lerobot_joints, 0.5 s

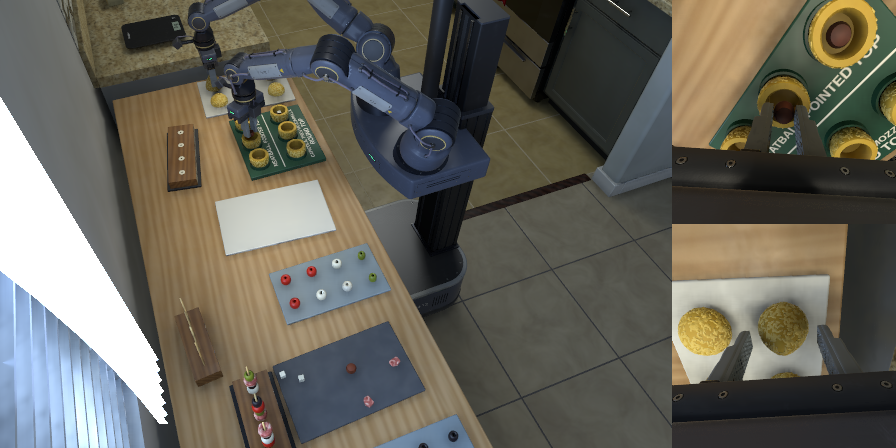R joints 32 46 11 61 -29 67 -14, 549 -475 55, 0 0 -100, -1 -100 0, 67. L joints -35 66 5 61 -22 68 -9, 505 -136 75, 0 0 -100, -85 -53 0, 21. Torso joints 536. Base. Camera 718 1142 1191, -23 -59 -78, -93 36 0
{"right_j1.pos": 31.6, "right_j2.pos": 46.2, "right_j3.pos": 11.0, "right_j4.pos": 61.5, "right_j5.pos": -28.5, "right_j6.pos": 66.5, "right_j7.pos": -13.8, "right_grip.pos": 61, "left_j1.pos": -35.3, "left_j2.pos": 65.6, "left_j3.pos": 4.7, "left_j4.pos": 61.1, "left_j5.pos": -21.9, "left_j6.pos": 67.6, "left_j7.pos": -9.3, "left_grip.pos": 19, "t1.pos": 535.7, "forward.pos": 0.0, "left.pos": 0.0, "turn_left.pos": 0.0}

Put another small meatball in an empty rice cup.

{"right_j1.pos": 32.2, "right_j2.pos": 48.3, "right_j3.pos": 10.3, "right_j4.pos": 62.2, "right_j5.pos": -28.9, "right_j6.pos": 63.4, "right_j7.pos": -13.5, "right_grip.pos": 61, "left_j1.pos": -35.1, "left_j2.pos": 66.5, "left_j3.pos": 4.6, "left_j4.pos": 61.6, "left_j5.pos": -22.1, "left_j6.pos": 66.2, "left_j7.pos": -9.1, "left_grip.pos": 19, "t1.pos": 535.8, "forward.pos": 0.0, "left.pos": 0.2, "turn_left.pos": 0.0}
